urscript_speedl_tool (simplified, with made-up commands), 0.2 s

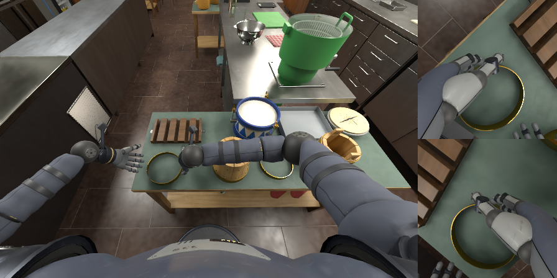R -167 604 322, -87 44 22, 49 83 25, 31, tips 69 88 86, 32 130 109, 6 138 117, -21 131 110, -46 110 96. L -277 604 327, 89 44 14, 46 -83 -30, 32, tips 69 -88 87, 32 -130 109, 6 -139 116, -21 -131 110, -46 -111 96. Base. Head 0 55. Camera 1527, 0 82 57, 100 0 0

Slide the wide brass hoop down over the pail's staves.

right: speedl(in_tool([-0.004, 0.009, 0.006, 0.00, 0.00, 0.00]), a=5)
right: rq_move(171)
right: set_thumb([0.000, 0.000, 0.000])
right: set_index([0.000, 0.000, 0.000])
right: set_middle([0.000, 0.000, 0.000])
right: set_ring([0.000, 0.000, 0.000])
right: set_little([0.000, 0.000, 0.000])
left: speedl(in_tool([-0.003, -0.010, 0.005, 0.00, 0.00, 0.00]), a=5)
left: rq_move(172)
left: set_thumb([0.000, 0.000, 0.000])
left: set_index([0.000, 0.000, 0.000])
left: set_middle([0.000, 0.000, 0.000])
left: set_ring([0.000, 0.000, 0.000])
left: set_little([0.000, 0.000, 0.000])
set_base([0.000, 0.000, 0.00])
set_head([0.00, 0.00])
